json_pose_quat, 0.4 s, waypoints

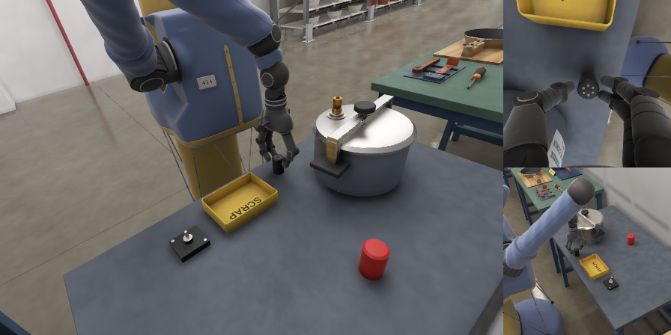R 504 5 816, 0 -1 -100, -99 -16 1, 41, tips 0 -33 176, 15 31 178, -15 31 178. Base. Camera 1106 -405 1322, -72 37 -59, 52 85 -10
{"arm": {"position": [0.504, 0.005, 0.816], "rotation": [0.004, 0.762, -0.648, 0.001], "gripper": 0.041, "thumb": [0.000, -0.033, 0.176], "index": [0.015, 0.031, 0.178], "middle": [-0.015, 0.031, 0.178]}, "base": [0.000, 0.000, 0.000]}

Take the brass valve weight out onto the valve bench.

{"arm": {"position": [0.516, 0.038, 0.944], "rotation": [-0.117, 0.610, -0.784, 0.008], "gripper": 0.042, "thumb": [0.000, -0.032, 0.176]}}
